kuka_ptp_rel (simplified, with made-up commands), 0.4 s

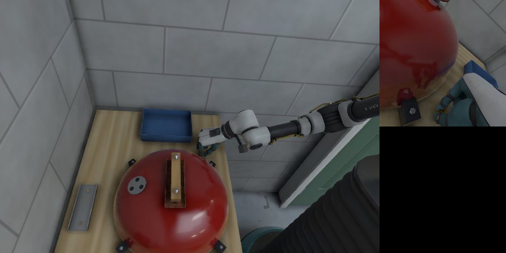R joints -9 31 94 16 -43 22, 425 -433 21, 12 -3 -99, 97 -21 12, 0, tips 15 37 125, 17 52 126, 6 45 63, -10 43 56, -22 42 51. Torso joints 433. Base. Camera 698 82 808, -24 -62 -74, -96 24 11

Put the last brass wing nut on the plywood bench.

PTP_REL {A1 -0.10, A2 0.02, A3 0.03, A4 -0.04, A5 0.07, A6 0.05}
GRIP(23.1)
SET_thumb({thumb_x 0.7, thumb_y -25.2, thumb_z -0.8})
SET_index({index_x -1.2, index_y 23.4, index_z -0.9})
SET_middle({middle_x 0.0, middle_y -3.0, middle_z 4.1})
SET_ring({ring_x 0.1, ring_y -3.3, ring_z 3.3})
SET_little({little_x -0.4, little_y -1.0, little_z 4.0})
